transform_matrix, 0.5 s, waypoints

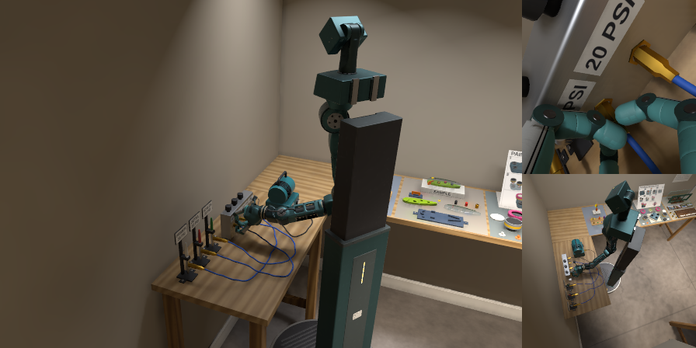R 343 282 900, 58 46 -67, -53 -41 -74, 8, tips 0 7 120, 14 8 136, -12 7 136. Base. Camera -1115 1014 1930, 78 -46 -43, -50 -86 1
matrix: 0.617 -0.528 0.583 0.343 -0.787 -0.408 0.463 0.282 -0.006 -0.745 -0.668 0.900; gripper: 0.008; thumb: 0.000 0.007 0.120; index: 0.014 0.008 0.136; middle: -0.012 0.007 0.136
base: 0.000 0.000 0.000

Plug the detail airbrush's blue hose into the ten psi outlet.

matrix: 0.609 -0.515 0.603 0.360 -0.793 -0.392 0.465 0.295 -0.003 -0.762 -0.648 0.904; gripper: 0.009; thumb: 0.000 0.005 0.125; index: -0.015 -0.008 0.104; middle: 0.015 -0.009 0.105
